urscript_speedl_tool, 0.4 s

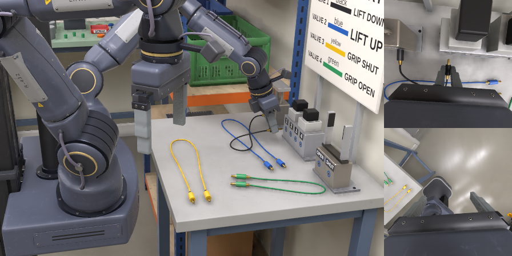R -43 333 727, 0 100 0, -41 0 -91, 110. L 253 615 1373, 34 94 7, 22 0 -98, 13. Base. Camera 663, 0 41 91, 100 -1 0

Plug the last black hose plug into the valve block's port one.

speedl(in_tool([0.000, 0.000, 0.000, 0.00, 0.00, 0.00]), a=5) # right
rq_move(0) # right
speedl(in_tool([0.017, 0.003, 0.010, 0.00, 0.00, 0.00]), a=5) # left
rq_move(255) # left
set_base([0.000, 0.000, 0.000])
